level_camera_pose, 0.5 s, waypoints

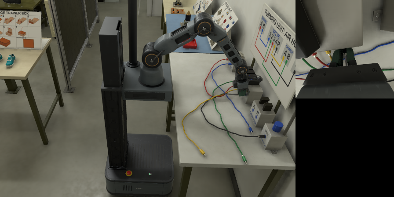R 590 933 1211, 27 96 0, -1 0 -100, 14. Base. Camera 1843, 2 63 77, 100 -3 0
R648733553527596500499500400014 B500500500

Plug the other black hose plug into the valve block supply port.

R651733553528596500499500400000
